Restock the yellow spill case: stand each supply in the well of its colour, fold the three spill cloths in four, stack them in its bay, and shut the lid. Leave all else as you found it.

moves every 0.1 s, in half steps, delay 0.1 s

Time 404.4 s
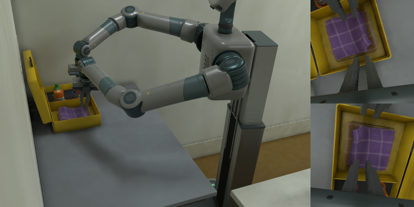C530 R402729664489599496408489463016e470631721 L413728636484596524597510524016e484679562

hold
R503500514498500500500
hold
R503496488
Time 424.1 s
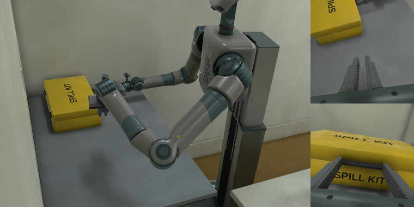C530 R417741692408511463462500593100e560727745 L445709588485579560597500525016e514696501

hold
R502494498500500502528
hold
hold
hold
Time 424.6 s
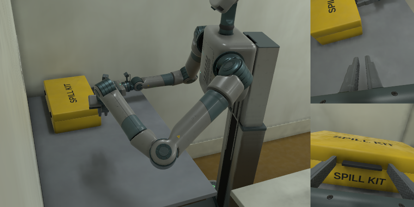C530 R417740692408511463462500593128e560727745 L445709588485579560597500525016e514696501

hold
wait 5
R500498498
hold
hold
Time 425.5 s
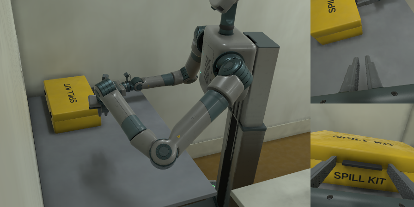C530 R417740692408511463462500593128e560727745 L445709588485579560597500525016e514696501

hold
hold
R518494505 L506496498500500500540
R535490509 L508496497500500500540
R555482510500500498500e552502504 L512494497500500500540
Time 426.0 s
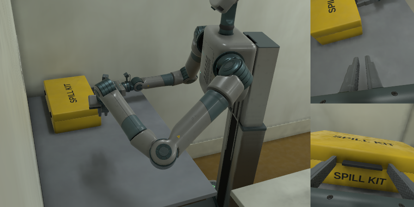C530 R418740692408511463462500593128e560727745 L445709588485579560597500525021e514696501

R564472507502500496500e560504498 L514494495500500500540
R564458499503500490500e557510490 L516492495500500500540
R557448488505500486500e545512485 L516492495500500500537
R553442482507500484500e531514482 L516492495
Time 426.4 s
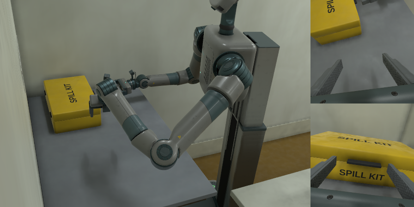C530 R427737693408513463462500593128e569727745 L447708588485579560597500525101e515696500

R550440480507500484500e519510485 L516492495
R550440480507500482500e511506491 L516492495
R550442480507500484500 L516492497
R541448481507498486500 L514494497
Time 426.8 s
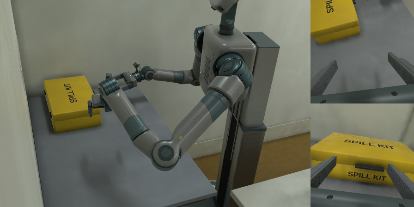C530 R435727690410523464463500593128e574729743 L449707587485579560597500525128e516696499

R533462484505498490500 L512496497
R519476491502500494500
R510488497
R504494498
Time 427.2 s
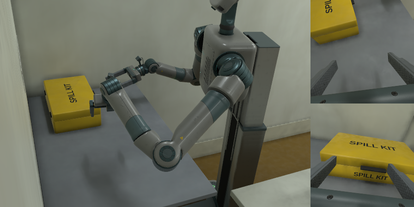C530 R441721688412531464462500593128e574729743 L451706587485579560597500525128e517696498

hold
hold
hold
hold
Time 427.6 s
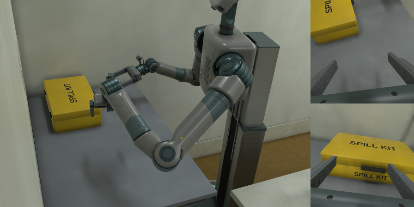C530 R441720688412531464463500593128e574729743 L451706587485579560597500525128e517696498

hold
hold
hold
hold
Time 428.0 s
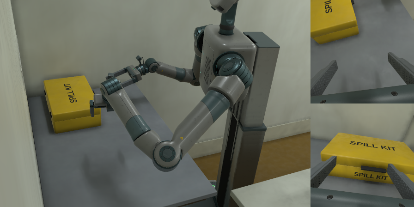C530 R441720688412531464463500593128e574729743 L451706587485579560597500525128e517696498

hold
hold
hold
hold
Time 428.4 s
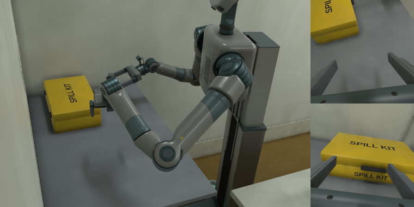C530 R441720688412531464463500593128e574729743 L451706587485579560597500525128e517696498

done
